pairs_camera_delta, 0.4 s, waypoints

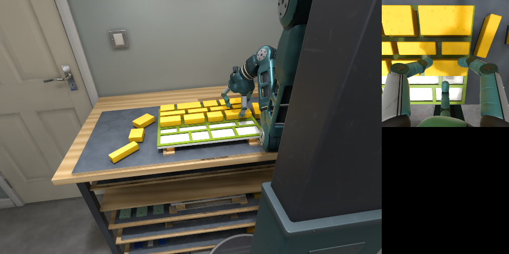R 194 -85 873, 3 69 73, 92 26 -29, 62, tips 0 -38 152, 33 19 152, -37 21 153. Base. Camera 1404, -5 -83 -55

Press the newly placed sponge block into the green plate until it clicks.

position x=-5 y=-24 z=+26 grip=+1 thumb thumb_x=+0 thumb_y=-2 thumb_z=+0 index index_x=+2 index_y=+1 index_z=+0 middle middle_x=+2 middle_y=-1 middle_z=+0 | base forward=+0 left=+0 turn_left=+0.0
